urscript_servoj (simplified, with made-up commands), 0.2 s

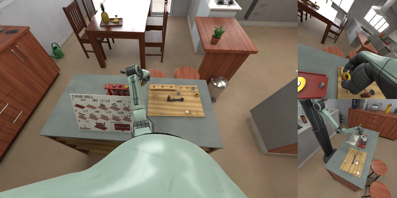R joints -21 29 82 -23 -82 37, 728 183 176, 0 -1 -100, 95 -32 0, 22, tips 20 36 148, 32 77 150, 6 77 150, -14 51 68. Torso joints 797. Base. Head 11 56. Camera 100 14 906, 55 11 -83, 19 -98 0
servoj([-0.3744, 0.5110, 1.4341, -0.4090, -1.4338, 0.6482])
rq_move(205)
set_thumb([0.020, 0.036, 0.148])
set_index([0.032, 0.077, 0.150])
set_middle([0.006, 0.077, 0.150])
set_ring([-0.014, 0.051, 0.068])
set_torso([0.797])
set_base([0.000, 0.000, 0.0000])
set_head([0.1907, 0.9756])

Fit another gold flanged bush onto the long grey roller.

servoj([-0.4245, 0.5272, 1.4735, -0.3575, -1.4609, 0.5612])
rq_move(238)
set_thumb([0.024, 0.072, 0.132])
set_index([0.028, 0.057, 0.143])
set_middle([0.007, 0.058, 0.141])
set_base([0.000, 0.000, -0.0001])
